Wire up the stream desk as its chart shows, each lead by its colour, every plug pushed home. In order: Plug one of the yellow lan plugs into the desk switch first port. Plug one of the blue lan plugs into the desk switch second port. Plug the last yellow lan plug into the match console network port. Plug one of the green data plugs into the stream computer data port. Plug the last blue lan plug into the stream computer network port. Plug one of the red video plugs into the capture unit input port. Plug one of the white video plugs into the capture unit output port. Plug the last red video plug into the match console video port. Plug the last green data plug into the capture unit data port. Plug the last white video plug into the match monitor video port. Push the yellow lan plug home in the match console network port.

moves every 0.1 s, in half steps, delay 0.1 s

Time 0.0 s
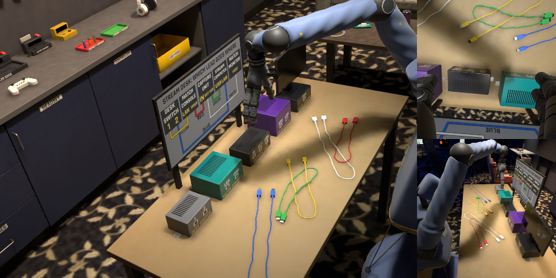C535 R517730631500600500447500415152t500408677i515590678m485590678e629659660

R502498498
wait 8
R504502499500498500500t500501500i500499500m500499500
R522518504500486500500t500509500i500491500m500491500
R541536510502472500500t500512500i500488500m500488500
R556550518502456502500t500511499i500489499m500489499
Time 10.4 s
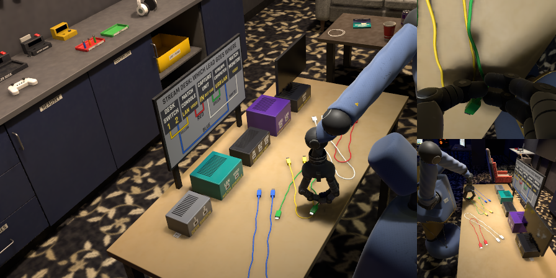C535 R562796564504600496599496484000t500491659i515506660m485505661e651661613

R525540497
R513524497500500498500
hold
hold
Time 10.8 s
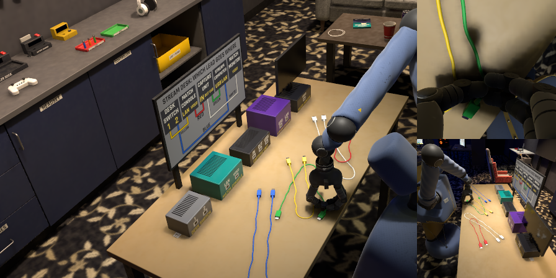C535 R566802564505600496599494485000t500491659i515506660m485505661e649663616

hold
hold
Rt500506495i500497497m500495496
Rt500497498i500505499m500505498
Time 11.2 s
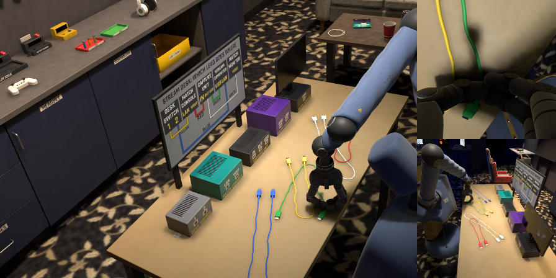C535 R566802564505600496599494485000t500491659i515506660m485505661e649663616

Rt500487500i500515500m500515499
Rt500484502i500517501m500517500
Rt500488502m500514501
Rt500494500
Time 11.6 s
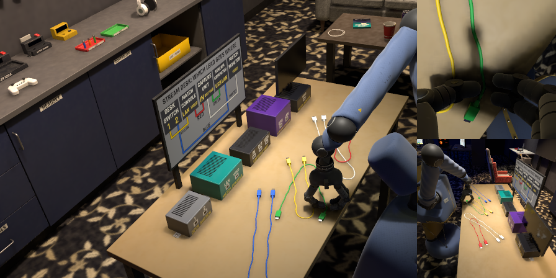C535 R566802564505600496599494485020t500478659i515520660m485519660e649663615

Rt500498499
hold
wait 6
R503484496
R507458493e540490486
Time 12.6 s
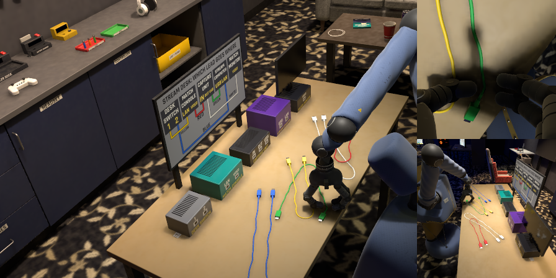C535 R566802564505600496599494485027t500474659i515524660m485524660e650663615

R511442496500508500500e553494492
R507444504500522500500e545514519
R495456524500536500500e532524533
R484468546500550498500e525520526
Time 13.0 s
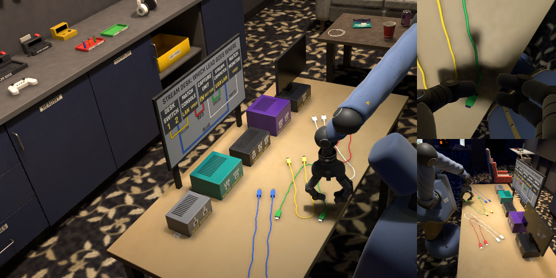C535 R568791564504600495596495474027t500474659i515524660m485524660e660664617

R477476554500558500500e521516519
R477488554502562500500e512516519
R477498552504564501500e505514517
R477500550504562501500e501514516
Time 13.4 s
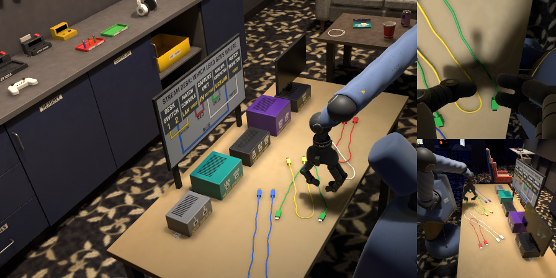C535 R564787575502600494579495439027t500474659i515524660m485524660e663667620

R478500547502562498500e499514516
R479498545502562500500e499512514
R479498545504562501500e500510512
R479498545504562501500e497510514
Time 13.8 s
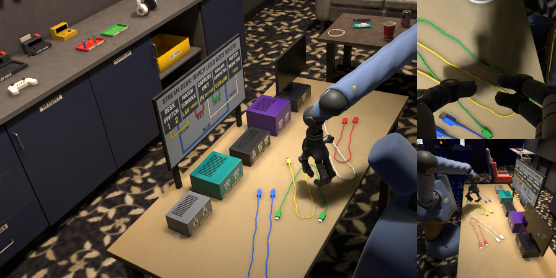C535 R559787587499600494542495409027t500474659i515524660m485524660e663670624

R479500543504562501500e495512513
R481498543504562499500e493510513
R481498543504562499500e492510511
R479498543504562501500e490510510
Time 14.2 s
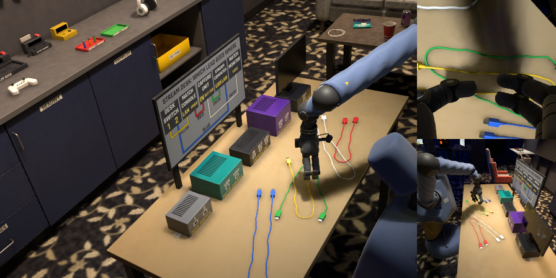C535 R554787599497600497488497401027t500474659i515524660m485524660e661673627

R479498543504562501500e487510512
R479498545502562498500e483508511
R478500547502560498500e482510510
R476500546504560499500e479512512
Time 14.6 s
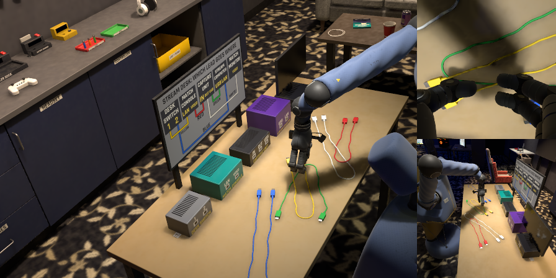C535 R549787609497600499443498418027t500474659i515524660m485524660e658674629

R475504550504562499500e476514516
R475510554502562498500e474516517
R474516556502560498500e471518521
R474524556504556499500e469522522
